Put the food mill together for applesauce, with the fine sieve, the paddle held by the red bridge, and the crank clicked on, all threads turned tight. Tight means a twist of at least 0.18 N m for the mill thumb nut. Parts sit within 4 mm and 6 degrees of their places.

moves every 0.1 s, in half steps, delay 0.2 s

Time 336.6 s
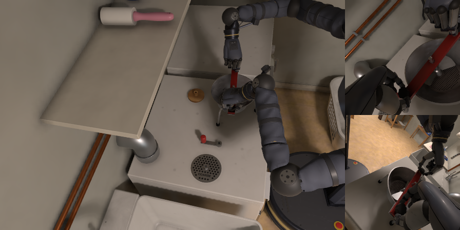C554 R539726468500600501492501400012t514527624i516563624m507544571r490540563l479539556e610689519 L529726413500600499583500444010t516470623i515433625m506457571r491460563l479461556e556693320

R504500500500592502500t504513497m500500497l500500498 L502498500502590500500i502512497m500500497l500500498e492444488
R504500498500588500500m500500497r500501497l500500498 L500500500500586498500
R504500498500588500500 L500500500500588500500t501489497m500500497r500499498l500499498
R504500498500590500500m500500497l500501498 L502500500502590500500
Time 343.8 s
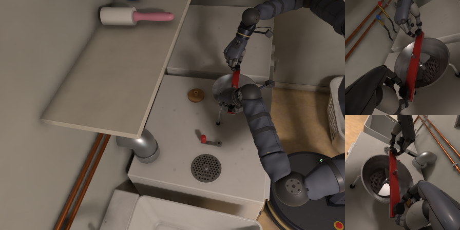C554 R540726469501600501426501433011t513526624i516561624m507544565r490541558l479540553e624684525 L529726413499600499539499408009t514469623i515433624m506456565r490459558l479460553e556690314

R504500492498592502500l500501499 L506500504502580498500
R504500490498596502500 L506500504502584500500
R502500490500592502500t508513497r499502499 L506500504502580500500t504488497i502509498r500499499l500499499
R500500490500558502500 L506500504502550498500
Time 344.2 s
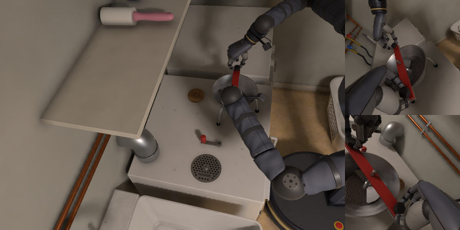C554 R541726469501600500400501493011t513527624i516563624m507545563r490542556l478541551e625684525 L529726413499600499483499402010t514470623i515434625m506455563r490458557l478459552e556691319

R500498490500522502500
R500498490 Li500507498r500499500
L506500502
Li501506498
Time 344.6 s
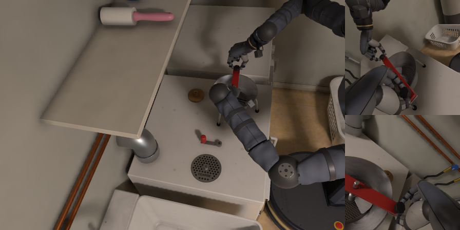C554 R541726469501600501404500528011t514528624i516564624m507545563r490543556l478542551e618689522 L529726413499600500455499411011t515472624i516435625m506455563r490458556l478458551e554691327

Rt505507498i501493498 Lt502490498i501504499
R504498488t501502500i500498500 L508500500t500497500i500501500
R508498486498490502500t500499500i500501500 L512500498502494500500t500501500i500499500
R506498488498456500500t500497500i500502500 L510500498502468500500t501502500i500498500e502498466
R504500490498424500500t501496500i501501500 L506500498500442500500t502502499i500496500
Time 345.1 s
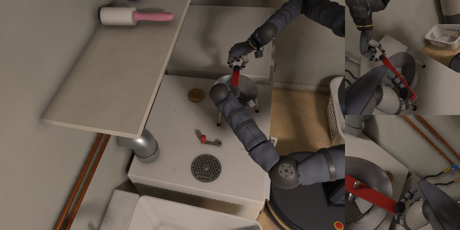C554 R541726469500600501404500528012t513528624i515566625m507545563r490543556l478542551e618689522 L530726413499600500455499411013t514473624i515435625m506455563r490457556l478458551e554691326

R504498496500410500500t500496500i501500500 L502498498502432500500t502502499
R502498498498406502500 L502498500502430500500
R498498500498408502500i500499499 L500500500502430500500t500503500i500498500m500501504r500502503l500502503
R498498502498410502500 L498500500500432500500t500502501i500498501m500502507r500501504l500501503
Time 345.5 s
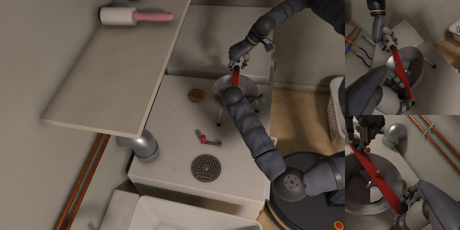C554 R542726467502600501404502473018t514524624i515570625m507545563r490543556l478542551e625685525 L531726413499600500495500400017t515476624i515431625m506455563r490457556l478458551e556690318

R498498500498410502500t500498500m500500502r500499501l500499501 L498500500500432498500i500498501m500502507r500501503l501502506
R500500500498408500500t501498501i500501501m500499505r500498504l500499504 L500500500502430498500i500498500m500500506r500501506l501500503
R500500500500408500500t501498500i500502501m500498507r500499503l500499503 L502500500502428500500i500499500m500500503l500500503
R500500498500406500500t501499500i500502501m500499507r500499506l501499505 L500500500500428500500m500500502r500501505l500500502
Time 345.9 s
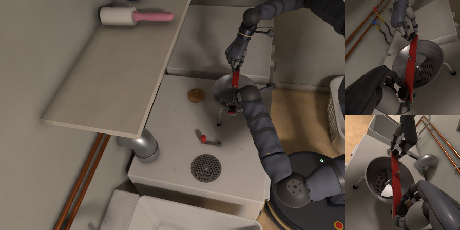C554 R542726467500600500441501419019t514523624i515569624m507545564r490542556l478541551e624685525 L530726413500600500544500410020t515478624i515429626m506458570r490458560l478460555e556689313

R500500498500406500500i500502500m500500506l501499504 L500500500500430500500m500500502r500500502e492496536
R498500498500414500500r500500504l500500503 L500500500500434500500r500500501
R498500500500446500500r500500502l500500502 L500498500500458500500r500500501l501500501
R500500500500480500500r500500502 Lm500499501
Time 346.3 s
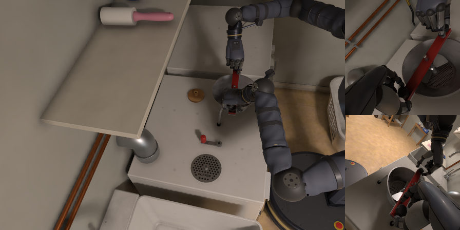C554 R542726467500600500506500400021t515522624i515571625m507543573r490541563l478540557e610691519 L531726413499600500583501445020t515478624i515428625m506458573r490460565l478460558e555689317

L502500498500498500500
Rt500504500i500498500m499500501r500499502l501499501 Lt500496500i500504500l500501501
Rt500505500i500497500 L500500500t500495500i500505500
Rt501500500 Lt500495500i500505500
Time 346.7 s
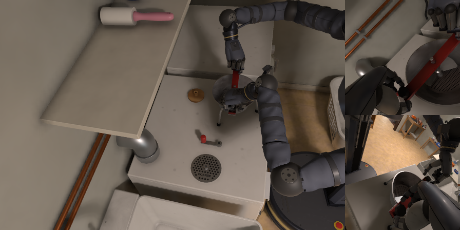C554 R541726467500600500522500402021t515521624i515572625m507543574r490541565l478540559e604693516 L531726413499600500590501456021t515478624i515428625m506457574r490460566l479460559e555689321

Rt500499500i499497500 Lt500495500i500500499
Ri499497500 Lt500496500i500499500
Ri500496500 Lt500496500
Ri500496500 Lt500496500
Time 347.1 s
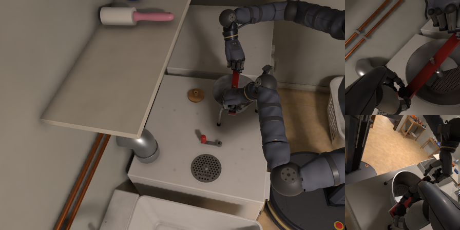C554 R541726467500600500522500402020t515521624i515569625m506543574r490540566l479539559e604693516 L530726413499600500590501456013t515472624i515430625m506457574r490460566l478461559e555689321

Ri500496500 Lt500496500
Ri500496500 Lt499500500i500502500
Ri500496500 Lt501488496i502514497m500500499r500500498l500500499
Ri500496500 Lt502476491i503526492m500500497r500500497l501500497
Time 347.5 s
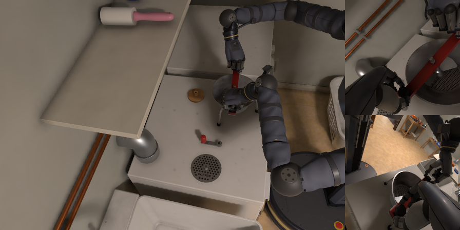C554 R541726467500600500522500402018t515521624i515565625m506543574r490540566l479539559e604693516 L531726413499600500590501455011t515468625i515429626m506457574r490460566l478461559e555689321

Ri500496500 Lt504468485i505533486
Ri500495500 Lm500500497r500500497l501499497
Rt501512498i502490497m500500499r500500499l500501499 Lt504468485i506532486m500500497r500500497l501499497
Rt502521495i503483493m500500497r500500497l501500497 Lm500500497r500500497
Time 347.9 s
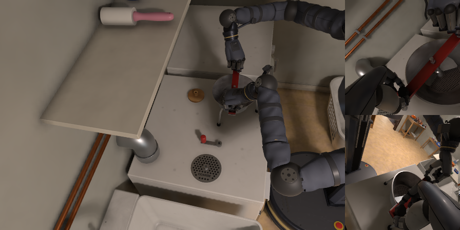C554 R541726467500600500522500402016t515521624i515561626m506543574r490540566l479539559e604693516 L531726413499600500590501455007t515467624i515432625m507457571r490460563l479461557e555689321

Rt501517496i502486494 Lm500500497r500500497l500500498
R500500500500502500500t501518496i502484494m500500497r500500497l501501497 L500500498500502500500
R500500500500510500500m500500497r500500497l501501497 L500502498500510500500m500500497r500499497l500500498
R500502500500520500500t501518496i503483494m500500497 L500502500500518500500
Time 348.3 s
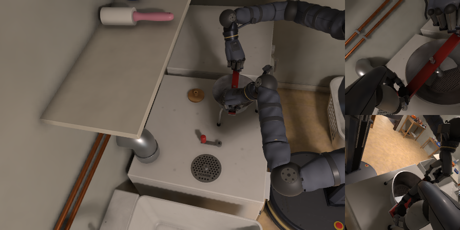C554 R541726467500600500522500402013t515524624i516560625m506544572r490540563l479539557e604693516 L531726413499600500589501455007t516466624i515432625m507456568r490460560l479460554e555689321

R500502500500532500500m500500497r500500497l500500498 L500502500500530500500t503468485m500500497l500499498
R500502500500542500500t502520495i503481493m500500497l500500498 L500502500500536500500m500499498r499499498
R500502500500546500500t504524493i504478491m500500497r500501497l500500498 L500502500500524500500
R500502502500546500500t505527492i505475489m500500497l500501498
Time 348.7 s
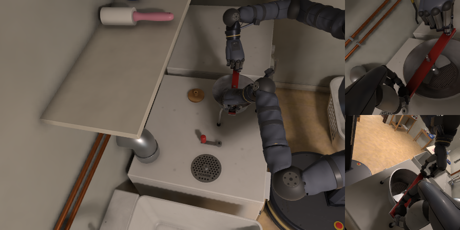C554 R542726467500600500504500400013t514524624i516559625m506544568r490540560l479540554e608692517 L530726413499600500581501441007t516466624i515432625m507456564r490459557l479459552e555689318

R500502502500546500500t506530490i505473487m500500497r500501498 Lt502469485i506533486m500499499r500498499l500499500
R500502502500546500500t507532488i505470484m500500497r500501498
R500502502500546500500t507533488i506469484m500501498l500501499
R502502502500544500500r500501499
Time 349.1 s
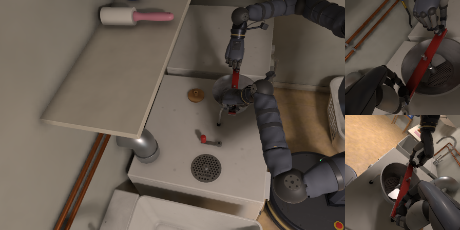C554 R541726467500600500469500405011t513525624i516559625m506544565r490541557l478541552e616690521 L530726413499600500576501435008t516466624i515432625m507455563r490457556l478459551e556689316

R502502502500528500500r500502499
hold
hold
R502502504500524500500t510532488 L500502502500524500500
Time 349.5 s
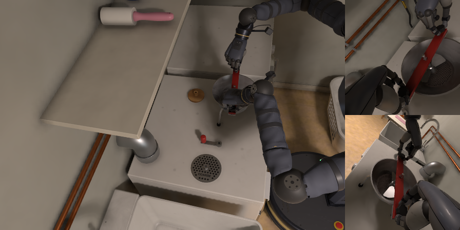C554 R541726467500600500447500415011t512526624i516559625m506545563r490543556l478542551e622688524 L530726413499600500576501435008t515466624i516432625m507455563r490457556l478458551e556689316

R502502504500544500500 L500502502498548500500
R504502504502544500500 L500502502500556500500
R504502502502538500500e516482506 L500502502500554500500
R502502502500532500500 L500502500500548500500
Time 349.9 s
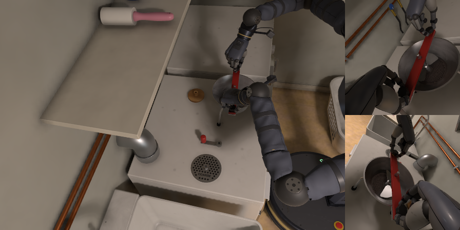C554 R541726467500600500431500428011t514526624i516559625m506545563r490543556l478542551e624686525 L530726413499600500560500420008t515467624i516433625m507455563r490457556l478458551e556689314

R502502502500528500500 L500502500500542500500
R502502502500528498500t506529489i505472486m500500499 L502502502500536500500
R502502502500528498500t506531489i505471485 L502502502500532500500
R500502500500528500500t507532488i506469484 L502502502500530500500
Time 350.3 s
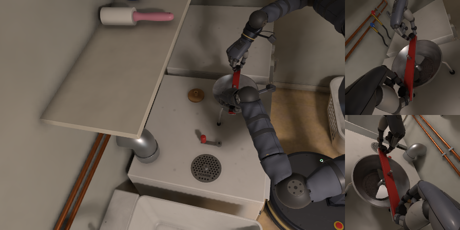C554 R541726467500600500416500446011t515525624i516559625m506545563r490543556l478542551e627683526 L530726413499600500531501405008t515467624i516433625m507455563r490457556l478458551e556688313

R500502500502528500500 L502502502500528498500
R502502500500528500500 L500502502498528498500
R500502500500528500500 L500502502498528500500e496496512
R500502500500528500500 L502502502500530500500
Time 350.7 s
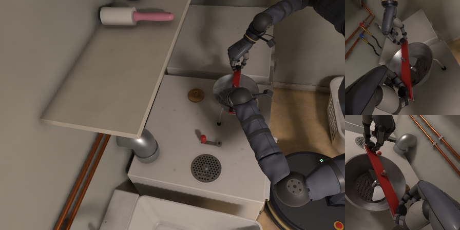C554 R542726467500600500406500465011t515525624i516559625m506545562r490543556l478542551e627683526 L530726413500600501510501401008t515467624i516433625m507455563r490457556l478458551e556689314

R500502500500528500500 L502502502500530500500
R500502500500528500500 L502502502500528500500
R500502500500526500500 L502502502500528500500
R500502500500526500500 L502502502500530500500
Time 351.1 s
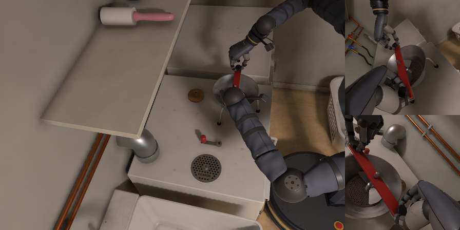C554 R542726468500600500401500485011t515525624i516558625m506545562r490543556l478542551e626685525 L530726413500600500489500401008t515467624i516433625m507455563r490457556l478458551e555689317

R500502498500528500500 L502502502500528500500
R500502498500528498500 L502502502498518500500
R500502498500526498500
R500500498500516500500
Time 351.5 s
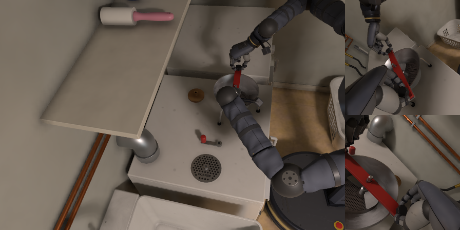C554 R542726468500600500400500505011t514526624i516558625m506545562r490543556l478542551e624687524 L530726413499600501471501404008t516467624i515433625m507455563r490457556l478458551e555690320

hold
R500502500500502500500t509533487i506471485
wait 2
R500502500502512500500 L500502500500522500500
R500502500500522500500 L500502500500542500500
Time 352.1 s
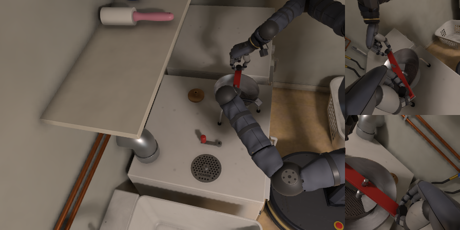C554 R542726468500600500401500515011t513526624i516558625m506545562r490543556l478542551e621689523 L530726413499600500469500405008t516467624i515433625m507455563r490457556l478458551e555690321

R498502500500526498500 L500502502500542500500
R498500500500526498500t511533487e474508490 L502502502500534500500
R500500498500526500500 L502502500500530500500
R500502498500528500500 L502502500498530500500
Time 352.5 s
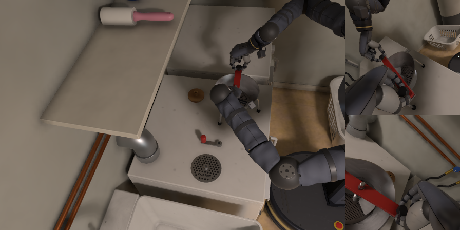C554 R542727468500600500404500527011t512526624i516558625m506545562r490543556l478542551e618691522 L530726413499600501450500414008t518467624i515433625m507455563r490457556l478458551e554690327

R500500498500528500500 L502502500498530500500
R500500500500526500500 L502502500500530500500t498469486
R500500500500526500500t513533487 L502502500500530500500
R500500500502528500500 L502502500498530500500e500484530
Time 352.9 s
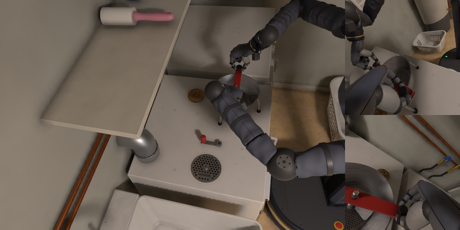C554 R542726467500600500411500545010t512526624i516558625m506545562r490543556l478542551e613693520 L530726413500600500432500426008t520467624i515433625m507455563r490457556l478458551e554688333

R500500498500528500500 L502502500498528500500
R500500498500526500500 L502502500500528500500
R500500500500516500500 L502502500500530500500t495469486
Rt514533487i505472486 L502502500500528500500
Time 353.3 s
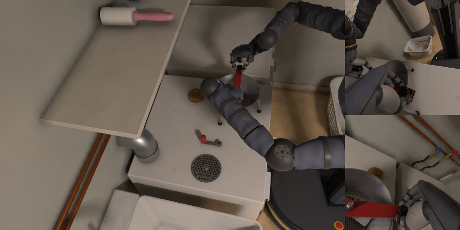C554 R542727467500600500421500561010t512526624i517558625m506545562r490543556l478542551e608696516 L530726413500600500419500442008t520467624i515433625m507455563r490457556l478458551e553686339

L502502500498518502500
Rt515533486i505473486 L502502500498508502500t493469486
hold
hold
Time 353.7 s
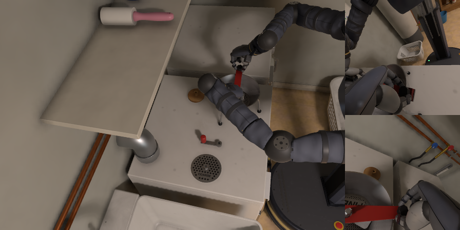C554 R542727467500600500425500566010t512526624i517557625m506545562r490543556l478542551e607696515 L530726413500600501410500456008t521467624i515433625m507455563r490457556l478458551e554684344

R512500500t509518495i502485494 L508500500t495484495i503517495
R522498500500494498500t499500500i501500500 L512498502500500500500t501500500i500501500
R520498500500458498500t499498500i500501500 L512498502500494500500t500501500i500498500
R512498500500418500500t500497500i500501500 L510498500500490500500t500502499i500497500
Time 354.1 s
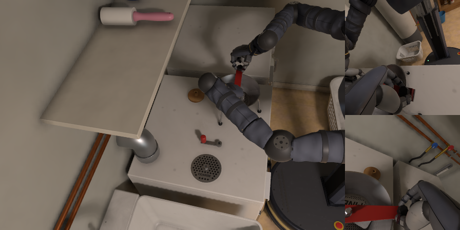C554 R543726467500600500425500566010t512526624i517558625m506545562r490543556l478542551e607696516 L531726413499600501410500457009t521467624i515433625m507455563r490457556l478458551e554684344

R508498500500398500500t500496500i500502500 L506498500500488500500t499502499i500496500
R504500500500394500500t501493500i500508499m500500502r500499502l500499501 L502500502500486500500t499507500i500495500m500501503r500501502l500501501
R500500500498400500500t502495500i499510499m500498507r500496503l501497503 L500500500500486500500t496507500i500498500m500501506r500504503l500500503
R500498500498408500500t502499500i498510499m500499508r500499505l501498505 L498500498500486500500t494507500r500501505l500501503
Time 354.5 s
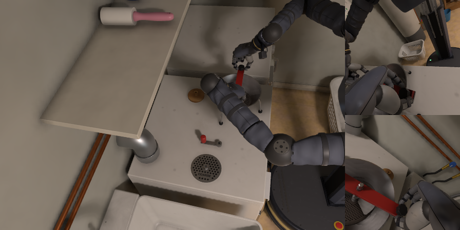C554 R545726467501600501402501522016t512523624i516563626m506545562r490543556l478542551e621689523 L532726414500600501413500451015t520473624i515430625m507455563r490457556l478458551e554686342

R498496500498410502500t502502500i499504500m500499507r500499504 L498500498500488500500t496503500m500500506r500501503l501502506
R498498500498410502500t501503501m500500505r499501505 L500500500500488500500t498500500m500500505r500499505
R498498502498410500500m500500504r500499505l500501503 L500500500500488500500m500500502r500501505l500500503
R498500500498406500500 L500500500500486500500m499500502l500500502
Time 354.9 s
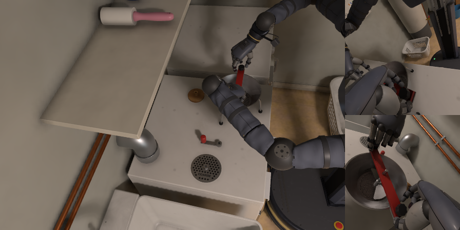C554 R545726467501600501412502453024t514520624i515573625m506543570r490541561l479539555e630682526 L532726414500600500418500442023t516480624i515428625m507456569r490459560l478460555e554687339

R498500498498400500500r500500502l500500502e440530482 L500500500500486500500r500500502
R500500498500396500500r500500501l500500501 L498500498500486500500m500500502r500500501
R500498498500404500500 L500500498500488500500r500500501
R500498498500442500500l500500501 L500500500500492500500e500496488
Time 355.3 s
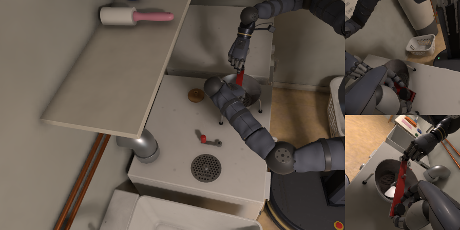C554 R545726468501600500462501407021t515522625i515573625m506543574r490540565l479540558e622687524 L532726414500600500424500434022t515479624i515428625m506456573r490460565l478461559e554688336

R500500500500480500500 Lm500500501
hold
Rt500506500i499497501l501499501 Lt500495500i500504500
hold
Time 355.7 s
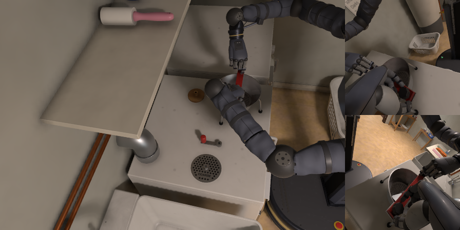C554 R545726467500600500507500400021t515522625i515573625m506543574r490540566l478540559e611691519 L532726414500600500429500430022t515479624i515428625m507456574r490460566l478461559e553687334

Rt500506500i500496500 Li500504500
Rt500500499i500493500 L500500498t500496500i500505500
Ri500493500 Lt500496500
Ri500494500 Li500505500
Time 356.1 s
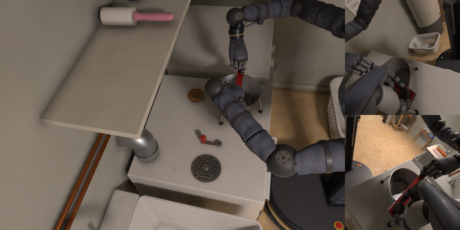C554 R545726468501600500507500400017t515525625i515570626m506543574r490540566l479539560e611691519 L532726414500600500429500430016t515474624i515431625m506456574r490460566l478461559e553687334

Ri501493500 Lt500501500i501505500
Rt500499500i501493499 Lt500493498i501507498l501500500
Rt500501500i500497499 Lt502480494i503519493m500500497r500500497l501500498
Rt501515497i502486495m500500499r500500498l500500498 Lt503468488i505529487
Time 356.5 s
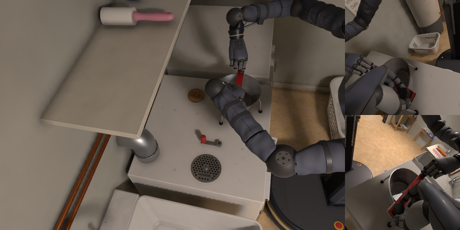C554 R545726468501600500507500400014t515524624i515563626m506543574r490540566l479539560e611691519 L532726414500600500429500430013t515473625i515435626m506456574r490460566l478461559e553687334

Rt503528492i505475489m500500497r500500497l500500497 Lt504467486i506530486m500500497r500500497l501500497
Rt503534487i506468484l501500497 Lt504467486i506531486m500500497r500500497
R502498500500502500500m500500497r500500497l501500497 Lm500500497r500500497l500500498
R502500500500510500500t503533487i506467484m500500497r500500497 L500502500m500500497r500500497l500500498
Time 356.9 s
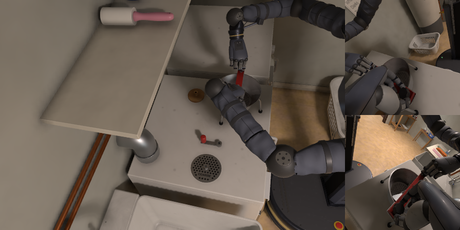C554 R545726467501600500507500400012t515525624i515561625m506544573r490540564l479539558e611691519 L532726414500600500429500430010t515471624i515437625m507456571r490460563l479461557e553687334

R502502500500518500500m500500497l500500498 Lm500500497r500500497l500500498
R502502500500522500500i506467483m500500497r500500497l500500498
R500502500500522500500 Lt504468487m500500497r500499497l500499498
R500502500500520500500t507533487m500500497r500501497l500501498
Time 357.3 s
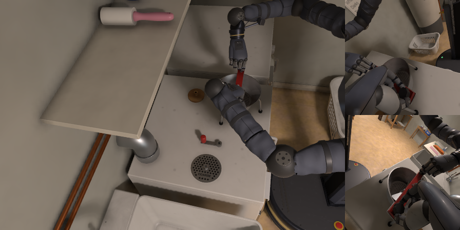C554 R545726468501600500500500400011t514526624i517560626m506544569r491540561l479539555e613691520 L532726414500600500428500430009t515470624i515436625m507456568r490460560l479460554e553687334

R500502500500518500500 Lm500500497l500499498
R500502500500512500500
Rt510533487i506468484m500500497r499501499l500501499 Lm500499498r499499499l500499499
hold
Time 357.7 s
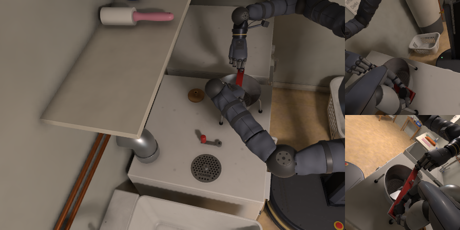C554 R545726467501600500485500401011t511526624i516560625m506544566r491541558l479540553e617689522 L532726414500600500429500430010t515471624i515436625m507456565r490459557l478459552e553687334

hold
R498502500500508500500t512533487m500501499r500501499l500501499 Lr500498499
R498502500500518500500
R500502500502522502500
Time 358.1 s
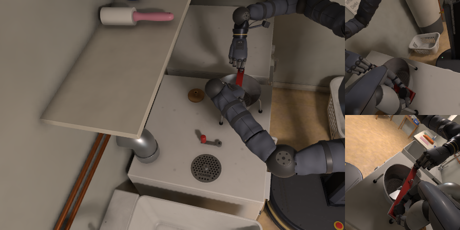C554 R545726467501600500483500401011t510526624i516560625m506544563r490541557l478541552e617689522 L532726414500600500428500430010t515471624i515436625m507455563r490458556l478458551e553687334

R500502500500520500500
R502502500500512500500
Rt513534486i506470485r500501499
hold
